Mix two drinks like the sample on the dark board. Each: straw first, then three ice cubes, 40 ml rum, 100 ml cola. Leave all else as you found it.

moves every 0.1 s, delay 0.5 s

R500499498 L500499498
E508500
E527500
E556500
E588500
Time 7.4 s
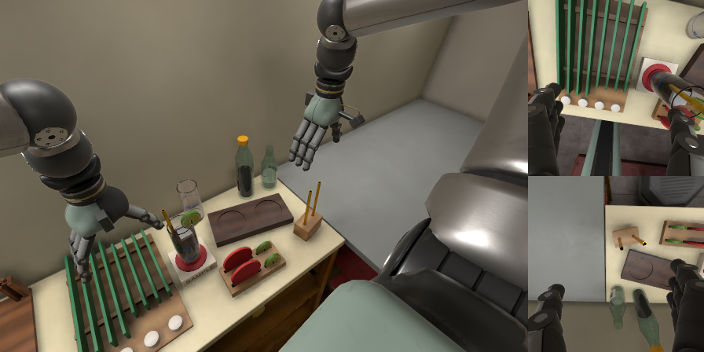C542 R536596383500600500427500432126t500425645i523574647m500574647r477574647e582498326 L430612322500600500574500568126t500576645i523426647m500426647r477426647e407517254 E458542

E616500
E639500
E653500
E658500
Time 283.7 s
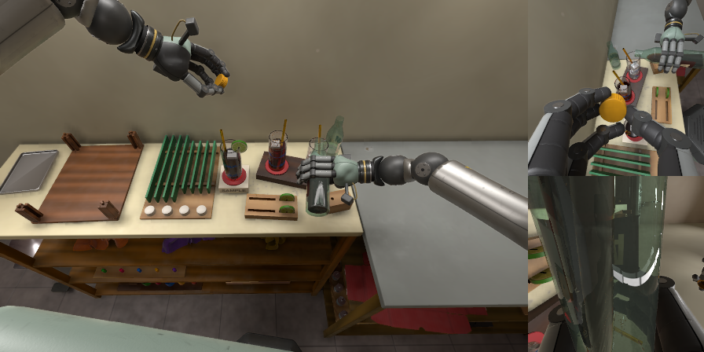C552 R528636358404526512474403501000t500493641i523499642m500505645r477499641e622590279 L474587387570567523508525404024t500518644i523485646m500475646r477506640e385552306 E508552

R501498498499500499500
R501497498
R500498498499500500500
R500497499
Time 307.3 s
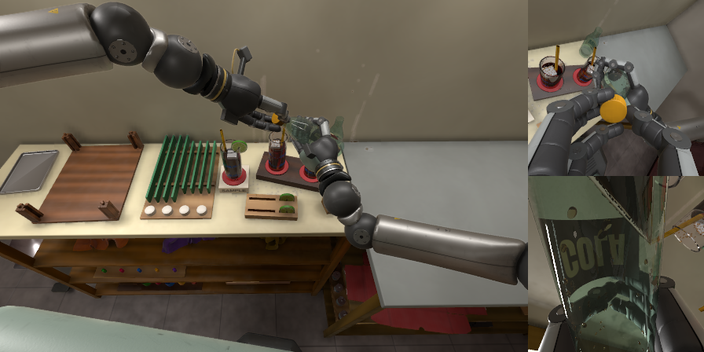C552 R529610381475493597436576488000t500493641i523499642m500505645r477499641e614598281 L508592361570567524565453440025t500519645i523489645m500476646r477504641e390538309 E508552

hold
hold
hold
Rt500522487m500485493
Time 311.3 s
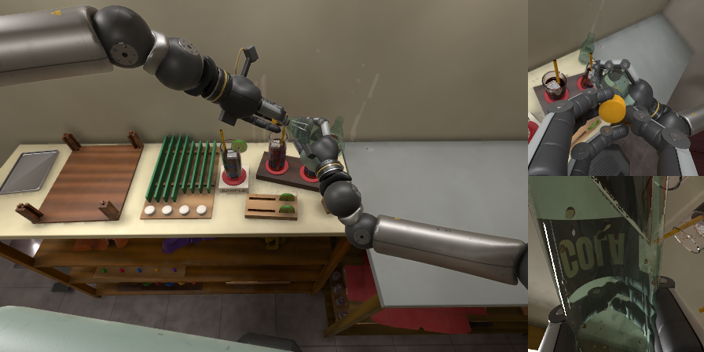C552 R529610381475493596436576489000t500493641i523499642m500505645r477499641e614598281 L509592361571566525561461431024t500517644i523489645m500475646r477510638e390537309 E508552

L502498501462467488500e502504503
L501498501462467488500
L501499501463467488500
L501499501463467487500
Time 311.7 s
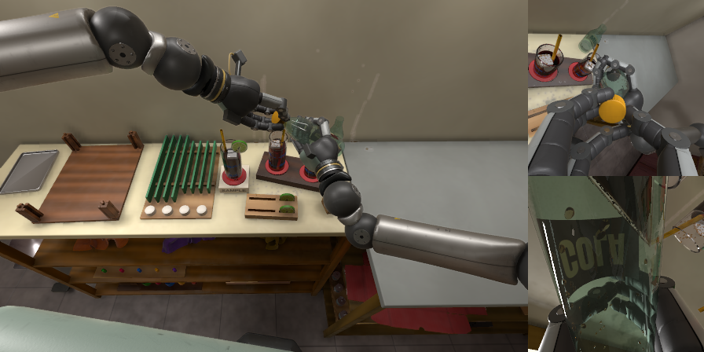C552 R529610381475493596436576489000t500493641i523499642m500505645r477499641e614598281 L509592361572565524569431477024t500517644i523488645m500475646r477510638e390540310 E508552

L500499501464468488500i500514495m500527490
L500500502462467488500
L500501502463467488500
L500501501463467488500e501506502
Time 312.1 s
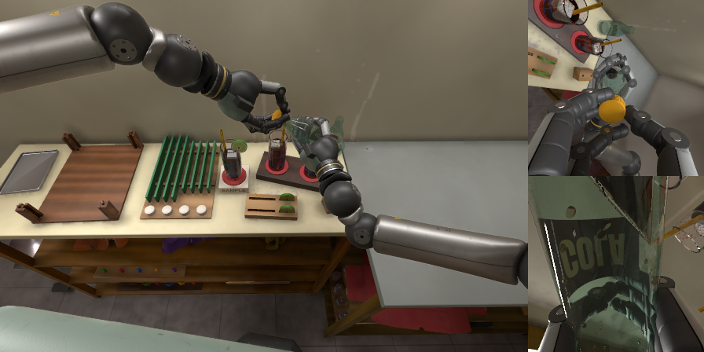C552 R529610381474493596436576489000t500493641i523499642m500505645r477499641e614598281 L509591362572565524548428550024t500517644i523488645m500475646r477510638e390543310 E508552

L500501500463467488500
L499501500463467488500
L499502500463467488500
L499501500463467488500
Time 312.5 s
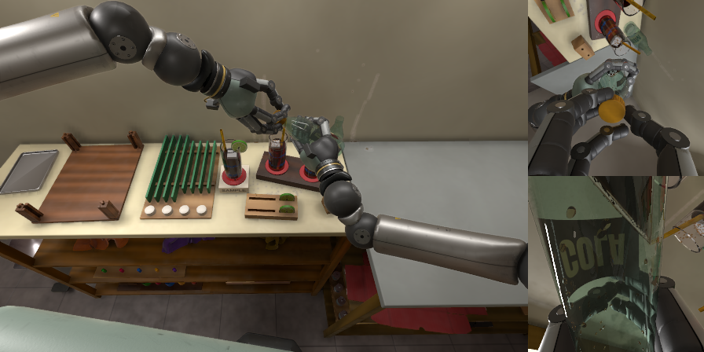C552 R529610381474493596436576489000t500493641i523499642m500505645r477499641e614598281 L509591363573565524501464593024t500516644i523488646m500474646r477510638e390547311 E508552

L499501499463467488500
Re499499502 L500502499463466488500e501507501
L500501498464467488500
L500501497464467488500
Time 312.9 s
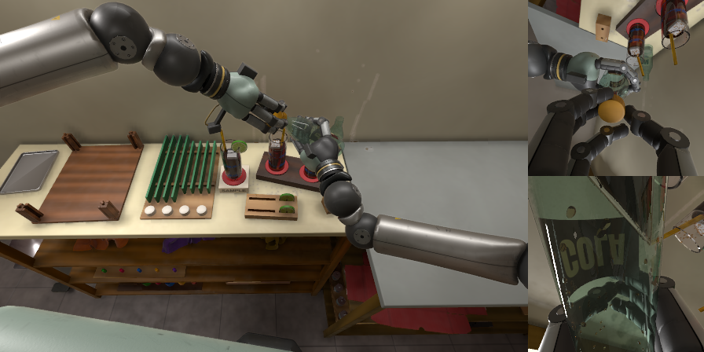C552 R529610381474493596436576489000t500493641i523499642m500505645r477499641e614598281 L508592364572565524453521586024t500516644i523488646m500474646r477510638e390550311 E508552

L500501497463467488500
L500501497462467488500
L501501497463467488500e502507501
L501501497463466488500
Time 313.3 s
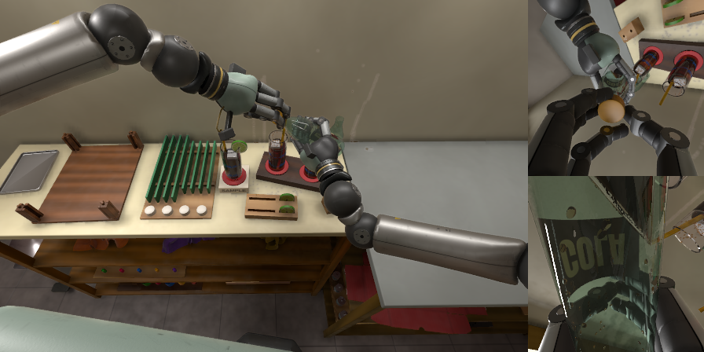C552 R529610381475493596436576489000t500493641i523499642m500505645r477499641e614598281 L508592364572565524431566530024t500516644i523488646m500474646r477510638e390553311 E508552

L502500497464467489500
L502500496464468489500
L502500497471474491500
L502500498479481493500e501502501
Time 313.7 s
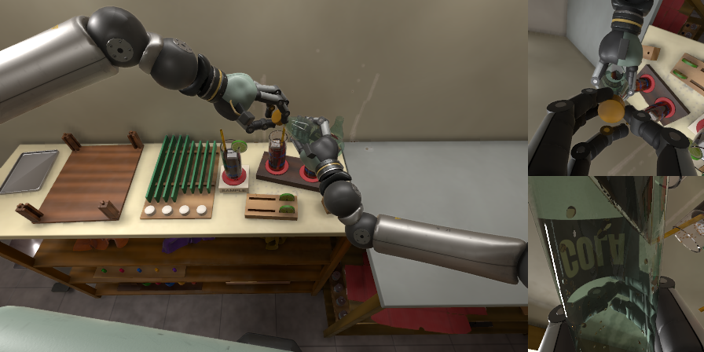C552 R529610381475493596436576489000t500493641i523499642m500505645r477499641e614598281 L507593363572565524447574458024t500516644i523488646m500474646r477510638e390556311 E508552

L501500499488489496500
hold
hold
hold
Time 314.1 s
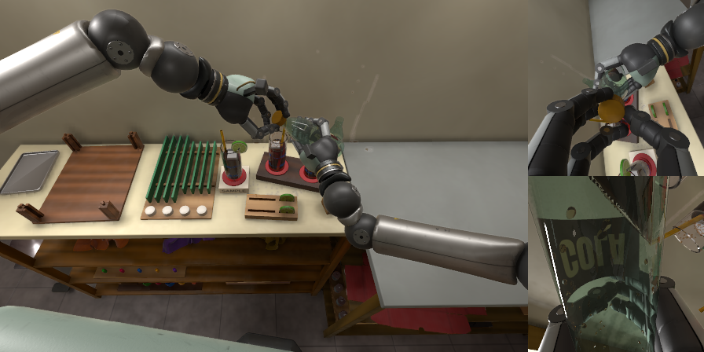C552 R529611381475493596436576489000t500493641i523499642m500505645r477499641e614598281 L508594361572565524491543410024t500516644i523488646m500474646r477510638e390560311 E508552

hold
L501500499
hold
hold
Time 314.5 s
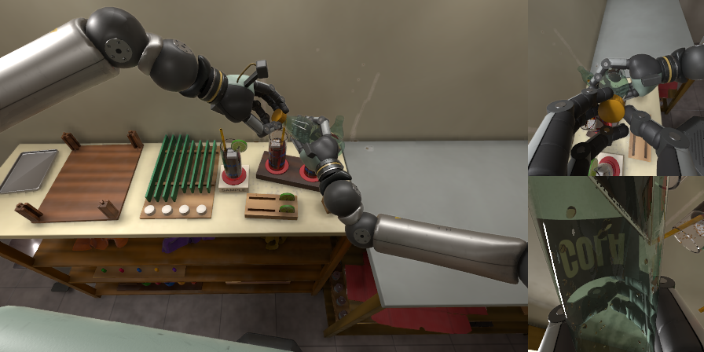C552 R529610381475493597436576489000t500493641i523499642m500505645r477499641e614598281 L508592361572565524505529405024t500516644i523488646m500474646r477510638e390559311 E508552

hold
hold
hold
Rm500484492r500493498
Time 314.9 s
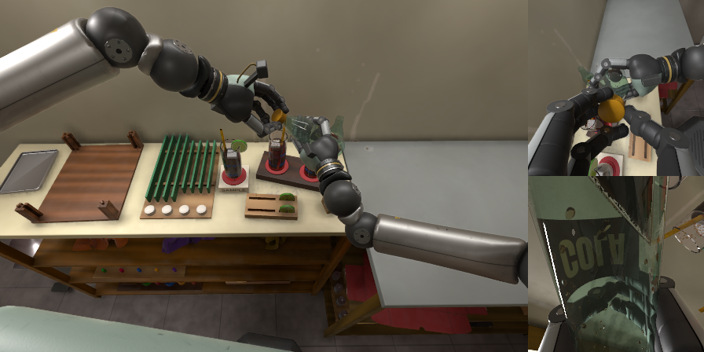C552 R529610381475493597436576489000t500493641i523499642m500505645r477499641e614598281 L508592361572565524505529405024t500516644i523488646m500474646r477510638e390559311 E508552

hold
hold
Lt500472485m500528489
hold
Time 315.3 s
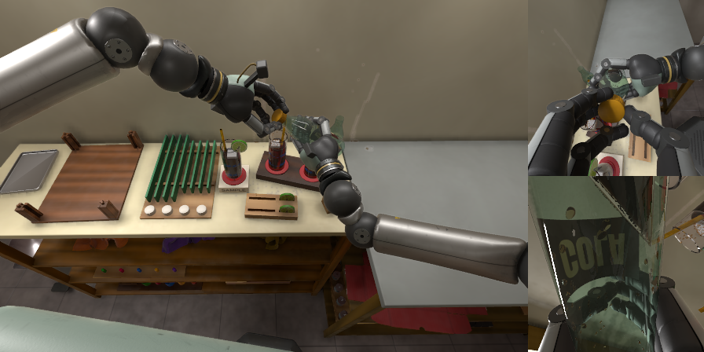C552 R529610381475493597436576489000t500493641i523499642m500505645r477499641e614598281 L508592361572565524505529405024t500516644i523488646m500474646r477510638e390559311 E508552

Ri500493497r500491496
L501500499502502501500
L500500499509508503500
L500500500517515506500
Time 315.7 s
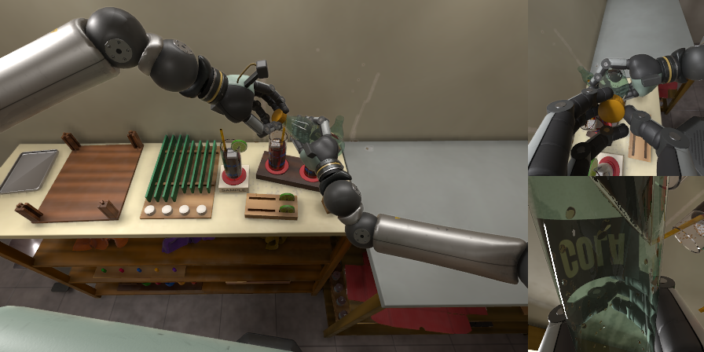C552 R529610381475493597436576489000t500493641i523499642m500505645r477500642e614598281 L508592361572565524505529405024t500516644i523488646m500474646r477510638e390559311 E508552

L500500501527523509500
L500501502535530511500
L500500502539534512500
L500500502539535513500
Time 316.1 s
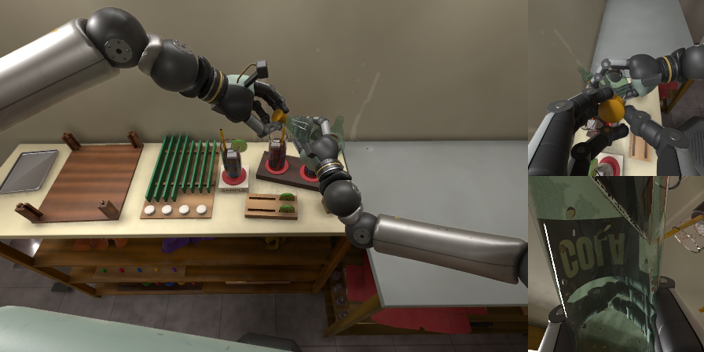C552 R529610381475493597436576489000t500493641i523500642m500505645r477499642e614598281 L508592361572565524503532405024t500516644i523488646m500474646r477510638e390558311 E508552

L501499502540535513500e502491502
L502499502540534513500
L502498501540534513500
L502498501540535514500
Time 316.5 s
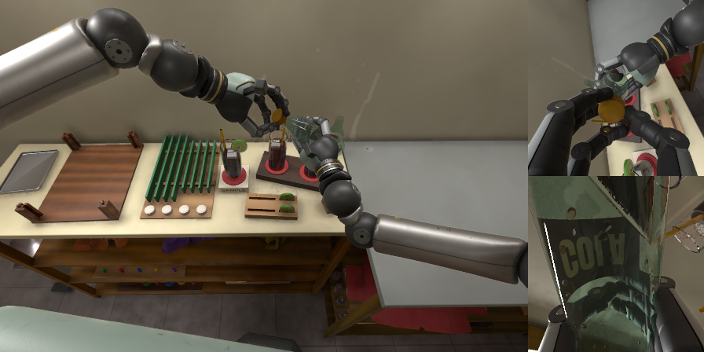C552 R529610381475493597436576489000t500493641i523500642m500505645r477499642e614598281 L507593362573564524466565432024t500516644i523488646m500474646r477510638e389557310 E508552

L502498501540534513500
L503498501540534513500e503489503
L503498500540534513500
L503497499540534513500
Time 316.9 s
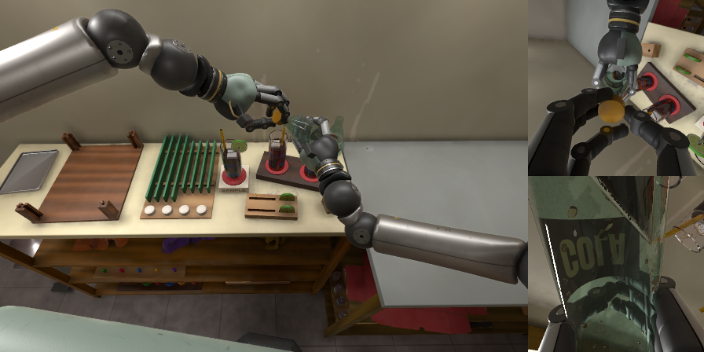C552 R529610381475493597436576489000t500493641i523500642m500505645r477499642e614598281 L508593363573564524434575502024t500516644i523488646m500474646r477510638e389554310 E508552

L503498499540534513500
L503498499540534512500
L503498498541535512500
L503498497540534512500e502489501
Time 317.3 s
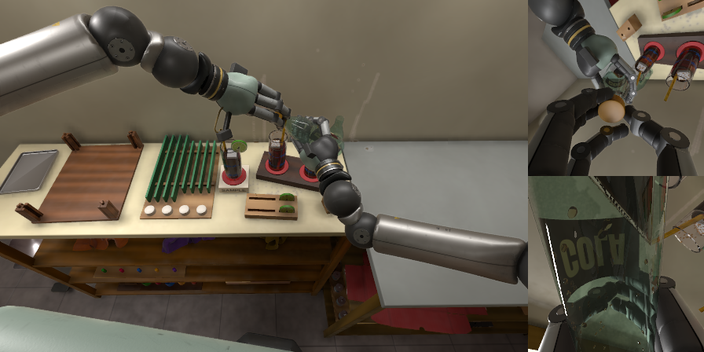C552 R529610381475493596436576489000t500493641i523500642m500505645r477499642e614598281 L508592364573564523442540571024t500516644i523488646m500474646r477510638e390550311 E508552

L503499497540534512500
L503499497541534512500
L502500496541535512500
L502500496539534511500
